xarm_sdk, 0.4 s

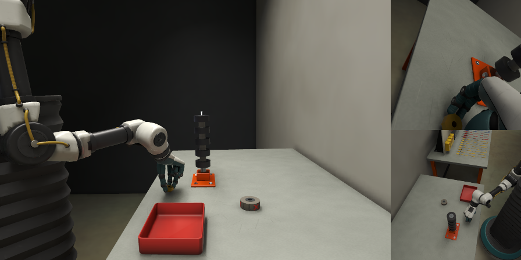R 416 -233 26, 0 0 -100, 95 30 0, 24, tips 15 27 124, 24 65 125, 6 67 125, -10 42 56, -22 41 51. Base. Camera -146 -886 344, 73 67 -14, 67 -74 -3
arm.set_servo_cartesian([416.5, -233.5, 26.3, -180.0, -0.3, 107.8])
arm.set_gripper_position(214)
arm.move_thumb(14.9, 27.0, 124.1)
arm.move_index(23.8, 65.4, 124.7)
arm.move_middle(6.3, 67.0, 125.4)
arm.move_ring(-10.1, 41.9, 56.1)
arm.move_little(-21.7, 41.4, 50.9)
base.move(0.0, 0.0, 0.0)

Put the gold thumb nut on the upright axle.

arm.set_servo_cartesian([425.9, -234.6, 110.7, -180.1, -0.2, 110.9])
arm.set_gripper_position(83)
arm.move_thumb(15.4, 37.6, 121.6)
arm.move_index(23.4, 62.4, 123.9)
arm.move_middle(6.3, 61.4, 123.6)
arm.move_ring(-10.3, 42.1, 56.0)
arm.move_little(-21.1, 40.9, 51.7)
base.move(0.2, 0.0, 0.0)
